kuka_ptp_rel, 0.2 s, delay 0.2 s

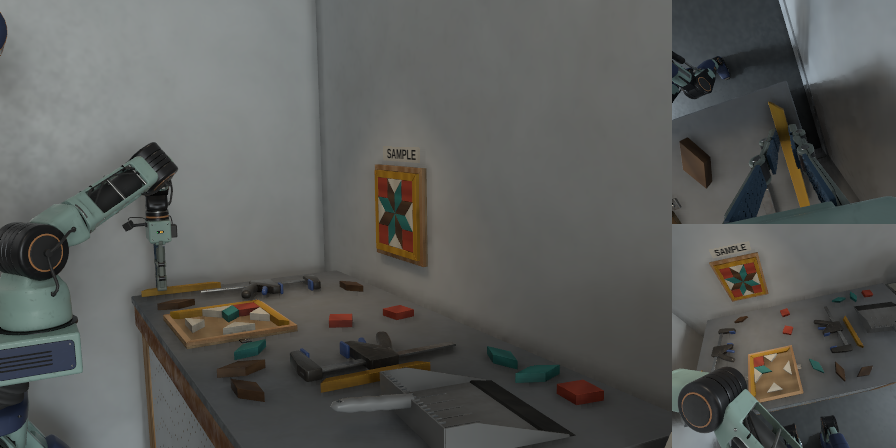R joints -30 65 59 65 -53 75 -93, 369 535 36, -1 1 -100, 6 100 1, 18. Torso joints 307. Base. Camera 12 -1453 472, 41 90 -14, 91 -42 -3

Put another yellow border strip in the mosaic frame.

PTP_REL {A1 4.99, A2 -5.10, A3 0.08, A4 8.14, A5 2.63, A6 -2.38, A7 8.55}
GRIP(9.2)
